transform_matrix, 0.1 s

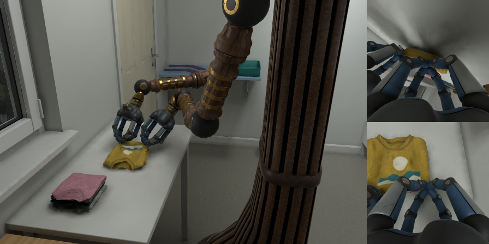R 636 -143 850, 25 56 -79, 68 -68 -27, 6, tips 0 -14 175, 10 -1 173, 0 11 173, -12 2 174. L 510 -140 853, 55 48 -68, -60 -35 -72, 5, tips 0 14 176, 8 2 173, 0 -11 174, -13 -3 176. Base. Camera 85 1178 1521, 17 -91 -38, -98 -18 -1
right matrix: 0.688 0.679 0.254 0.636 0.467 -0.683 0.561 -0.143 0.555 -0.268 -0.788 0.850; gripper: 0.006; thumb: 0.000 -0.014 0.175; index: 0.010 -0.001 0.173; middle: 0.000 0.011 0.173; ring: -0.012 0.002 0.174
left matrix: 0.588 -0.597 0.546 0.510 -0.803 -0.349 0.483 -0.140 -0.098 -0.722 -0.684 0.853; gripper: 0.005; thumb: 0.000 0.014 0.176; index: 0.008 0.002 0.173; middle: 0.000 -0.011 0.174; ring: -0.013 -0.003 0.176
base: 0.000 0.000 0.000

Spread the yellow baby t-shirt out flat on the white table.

right matrix: 0.691 0.675 0.257 0.636 0.488 -0.699 0.523 -0.144 0.533 -0.236 -0.812 0.843; gripper: 0.000; thumb: 0.000 -0.009 0.172; index: 0.005 0.000 0.170; middle: 0.000 0.005 0.169; ring: -0.005 0.000 0.170
left matrix: 0.584 -0.598 0.549 0.510 -0.809 -0.376 0.452 -0.142 -0.064 -0.708 -0.703 0.846; gripper: 0.000; thumb: 0.000 0.007 0.172; index: 0.002 0.000 0.170; middle: 0.000 -0.002 0.169; ring: -0.001 0.000 0.169
